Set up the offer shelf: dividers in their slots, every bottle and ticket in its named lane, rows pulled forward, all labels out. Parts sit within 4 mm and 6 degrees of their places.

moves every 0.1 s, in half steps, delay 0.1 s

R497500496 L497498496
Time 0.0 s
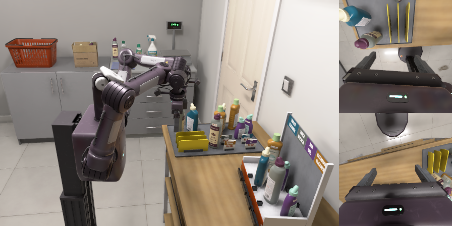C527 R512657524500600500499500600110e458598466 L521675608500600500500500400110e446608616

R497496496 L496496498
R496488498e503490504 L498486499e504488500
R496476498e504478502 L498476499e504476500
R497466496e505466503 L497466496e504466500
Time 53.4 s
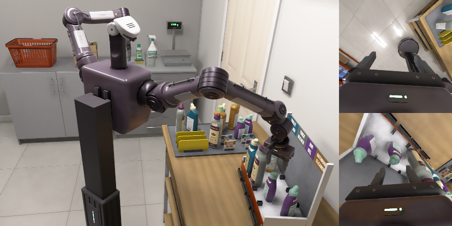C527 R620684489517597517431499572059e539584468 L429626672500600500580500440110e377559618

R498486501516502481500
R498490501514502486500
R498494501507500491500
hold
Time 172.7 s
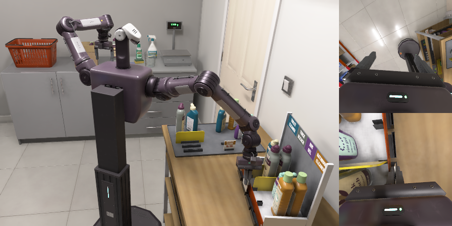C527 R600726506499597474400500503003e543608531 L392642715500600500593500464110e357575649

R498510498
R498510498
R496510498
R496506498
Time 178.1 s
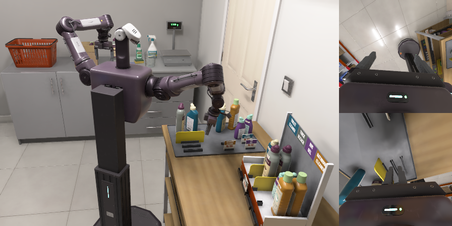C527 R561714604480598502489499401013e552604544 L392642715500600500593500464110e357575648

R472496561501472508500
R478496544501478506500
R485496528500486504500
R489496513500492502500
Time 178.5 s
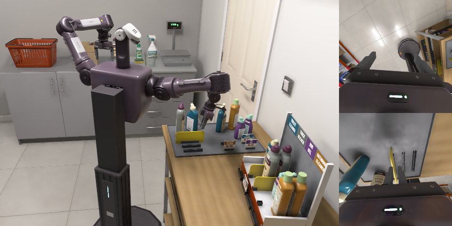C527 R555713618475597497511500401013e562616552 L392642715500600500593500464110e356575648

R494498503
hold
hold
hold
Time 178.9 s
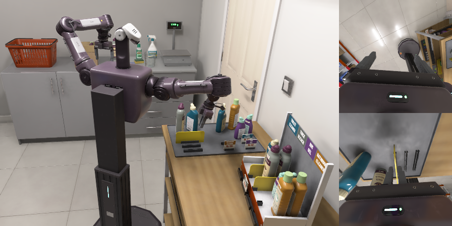C527 R554713620474597496515500401013e564620553 L392642715500600500593500464110e356575648

R500498500500500500506
hold
hold
R496500496
hold
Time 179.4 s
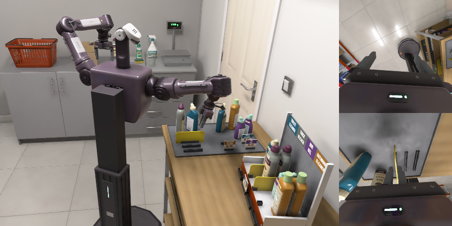C527 R554713620474596496515500401013e564620554 L392642715500600500593500464110e356575648

R498498498
R500504498
R498514498
R498528498502500498500
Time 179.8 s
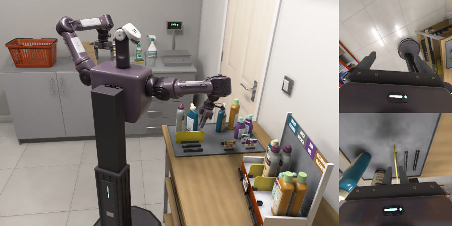C527 R554713620474596496515500401019e564620554 L392642715500600500593500464110e356575648

R498542498
R498546498500500500500
R498544498
R498536498
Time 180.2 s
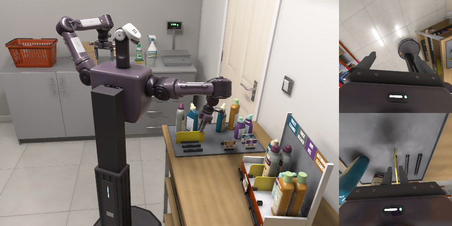C527 R554722620475597496515500401019e565624555 L392642715500600500593500464110e356575648

R498526498
R498514496
hold
R498500498
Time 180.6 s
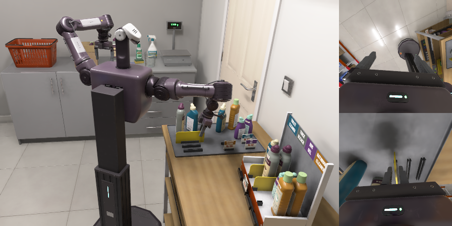C527 R554728620474597496515500401019e566628556 L392642715500600500593500464110e356575648

hold
hold
R498498498500500500481
hold
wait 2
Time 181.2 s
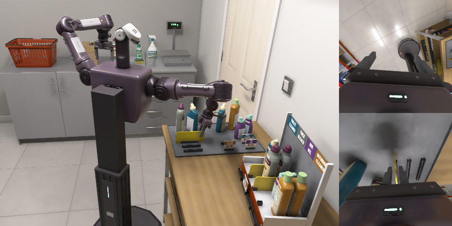C527 R554728620474597496515500401019e566628556 L392642715500600500593500464110e356575648

hold
hold
R498490498
R498476500
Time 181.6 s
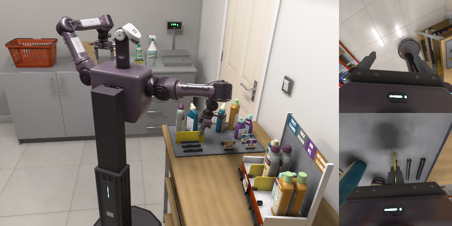C527 R554728620474597496515500401003e566628556 L392642715500600500593500464110e356575648

R498464496
R499458492500504500500
R503462476500510500500
R509472455500516500500
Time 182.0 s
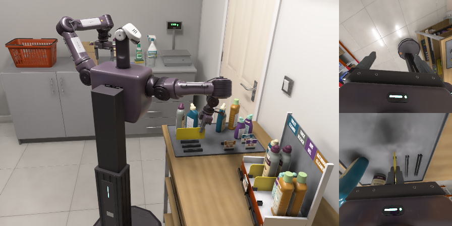C527 R555721619475597497513500401003e565623555 L392642715500600500593500464110e356575648

R513484434502524500500
R520490420502532500500
R521492409500536500500
R522494407500538502500
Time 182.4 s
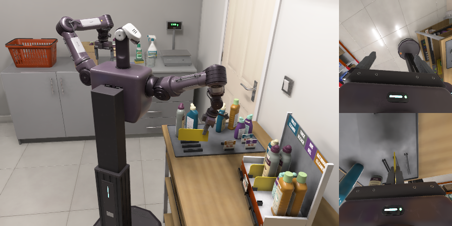C527 R558718607475597501496500400003e555606547 L392642715500600500593500464110e356575648

R523494409500538500500
R523494411498538500500
R521496413498538500500
R519496414500538500500
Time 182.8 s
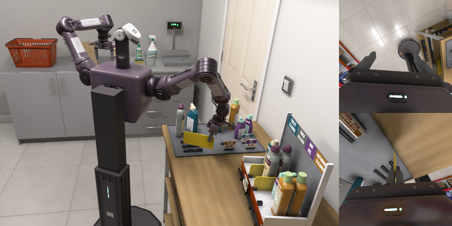C527 R564716584476597509463500407003e543596539 L392642715500600500593500464110e357575648

R519494414500538500500
R519494410500538500500
R518494408500536500500
R520494407500536498500
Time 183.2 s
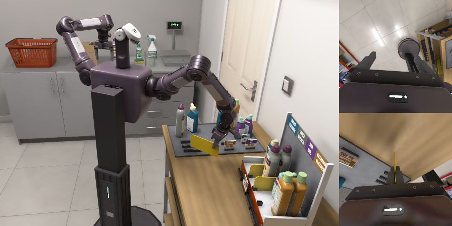C527 R568716565480597516438500422003e533593534 L392642715500600500593500464110e357575648

R521492409498538500500
R519492412498538500500
R519490412500538500500
R519488414500538500500
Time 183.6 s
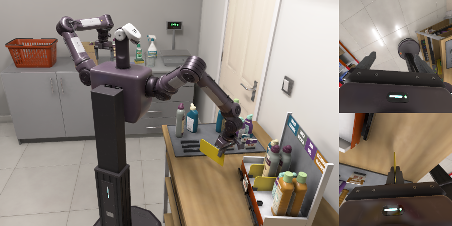C527 R573714545485597521418500443003e527593530 L392642715500600500593500464110e357575648

R517486414500538500500
R515486416500538498500
R518484418500538498500e493502495
R518480418500538500500e502498502
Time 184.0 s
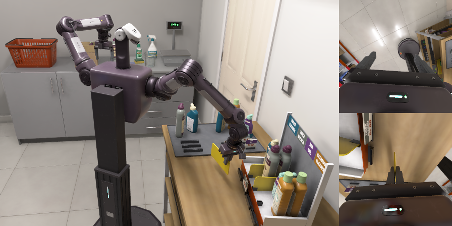C527 R578712526493597525405501469003e523595526 L392642715500600500593500464110e357575649

R516478420498538500500e500504498
R514478422498538500500e495510492
R514478422500538500500e495514486
R512478422500536498500e494518485
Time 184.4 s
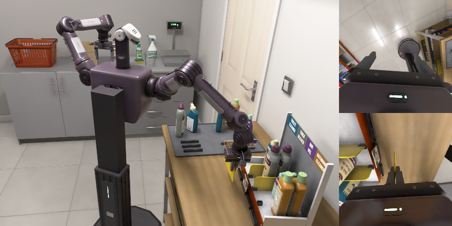C527 R582707509499597525400500498003e522596525 L392642715500600500593500464110e357576649

R510478425500536498500e494518485
R506476427500538500500
R503476435500538500500e497510492
R503476449500538500500e500494504
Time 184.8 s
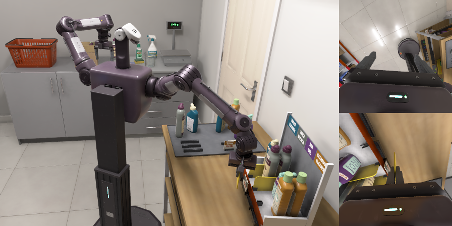C527 R584702492507597525404500527003e521599522 L392641715500600500593500464110e357575649

R502472464500538500500e504480516
R503468474500538498500e504474520
R505464475500538498500e504478518
R509464471500538500500e503486512
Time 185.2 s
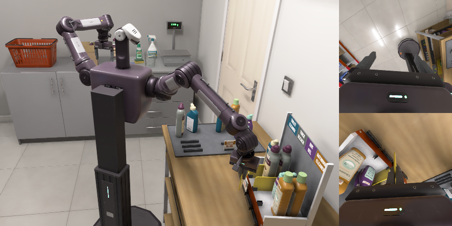C527 R586696485514597521415500553003e522596524 L392642715500600500593500464110e357576649

R510470461500538500500e502500500
R509480447500538498500e501514488
R504500443502536500500
R497520450500534500500
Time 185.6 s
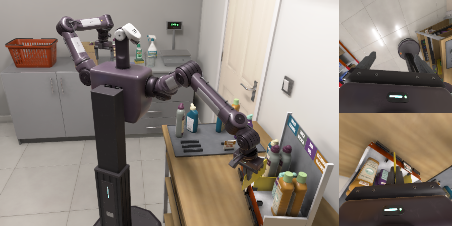C527 R588691475519597517434500575003e522596525 L392642715500600500593500464110e357575649

R489534467500534500500
R481538488500536498500
R478534502498536498500e490490501
R481524512498536500500e503480514
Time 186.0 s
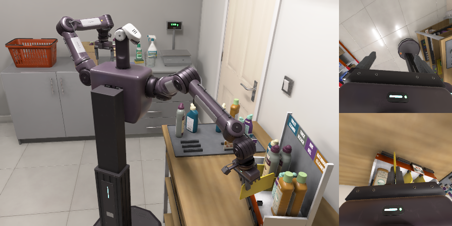C527 R586699469524597511457500590003e520601521 L392641715500600500593500464110e357575649

R488516519500538500500e508478517
R494510521502538500500e508476519
R504504522502538500500e510478519
R521500524500536500500e510484515
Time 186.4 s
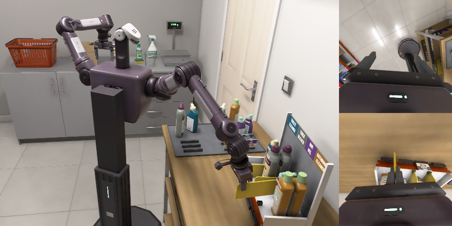C527 R584703473525597504485500599003e521596524 L392641715500600500593500464110e357575649

R543500524500528500500e517500510
R564504517500518500500e533518505
R579510508500510500500e546534501
R584512499
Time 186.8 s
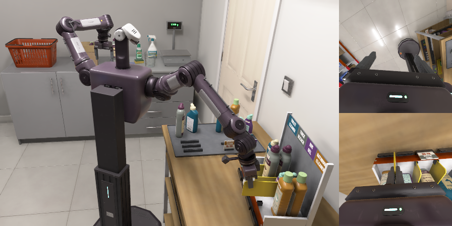C527 R595703478525597499503500600003e526596526 L392642715500600500593500464110e357576649

R572514497500498498500
R548510497500496498500
R524502496
hold
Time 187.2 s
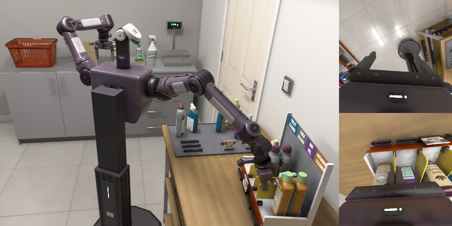C527 R610707477525597499503500600003e535605526 L393641715500600500593500464110e357575649

hold
R496498500
hold
hold
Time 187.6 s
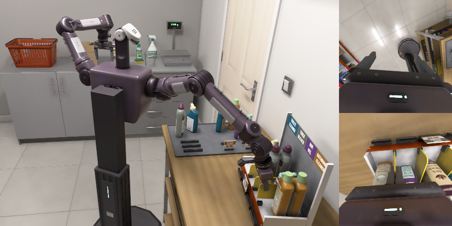C527 R610706477526597499503500600003e536606526 L392642715500600500593500464110e357576649

hold
R498500498
hold
hold
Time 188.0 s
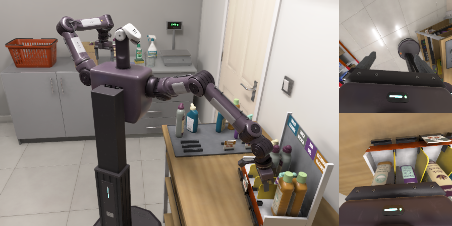C527 R610707477526597499503500600003e536606526 L392642715500600500593500464110e357575649

hold
hold
hold
R502502498
R504506500
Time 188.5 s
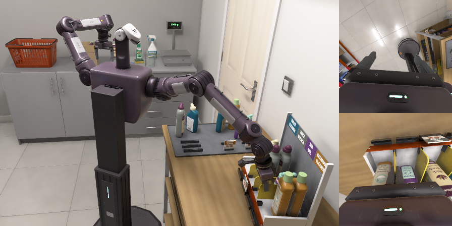C527 R610707477526597499503500600003e536606526 L392642715500600500593500464110e357575649

R504508500
R502508500
R500508500502498500500
R498508498
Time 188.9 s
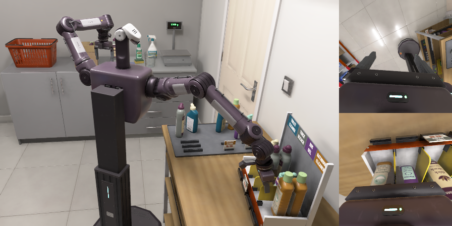C527 R612709477526597499502500600003e537608526 L392642715500600500593500464110e357575649

R498508498500500500500
R498510500
R498510500
R498508500
